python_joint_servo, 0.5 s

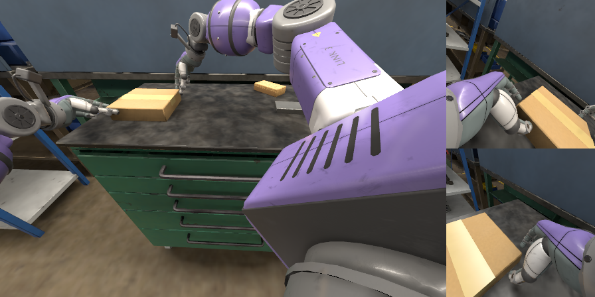R joints -21 128 43 56 -57 52 -153, 665 -434 1030, 9 37 -92, 90 -43 -9, 36, tips 15 12 124, 16 82 125, 6 44 74, -10 40 66. L joints 114 2 -71 52 -103 31 -113, 711 -194 1023, -1 -89 -45, -100 1 0, 33, tips 15 -14 124, 15 -79 126, 6 -44 75, -10 -40 66. Torso joints 333. Camera 164 -67 1223, 47 -61 -64, -79 -61 0
right.servo_j([-0.360, 2.239, 0.758, 0.985, -0.989, 0.907, -2.670])
right.gripper.move(0.036)
right.move_thumb(0.015, 0.012, 0.124)
right.move_index(0.016, 0.082, 0.125)
right.move_middle(0.006, 0.044, 0.074)
right.move_ring(-0.010, 0.040, 0.066)
left.servo_j([1.993, 0.038, -1.231, 0.912, -1.798, 0.541, -1.968])
left.gripper.move(0.033)
left.move_thumb(0.015, -0.014, 0.124)
left.move_index(0.015, -0.079, 0.126)
left.move_middle(0.006, -0.044, 0.075)
left.move_ring(-0.010, -0.040, 0.066)
torso.move(0.333)

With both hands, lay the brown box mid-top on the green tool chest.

right.servo_j([-0.371, 2.224, 0.754, 1.011, -0.993, 0.874, -2.664])
right.gripper.move(0.033)
right.move_thumb(0.014, 0.014, 0.124)
right.move_index(0.015, 0.080, 0.125)
right.move_middle(0.006, 0.044, 0.075)
left.servo_j([1.970, 0.033, -1.236, 0.903, -1.799, 0.520, -1.986])
left.move_thumb(0.015, -0.013, 0.125)
left.move_index(0.015, -0.080, 0.126)
left.move_middle(0.006, -0.043, 0.075)
left.move_ring(-0.010, -0.040, 0.067)
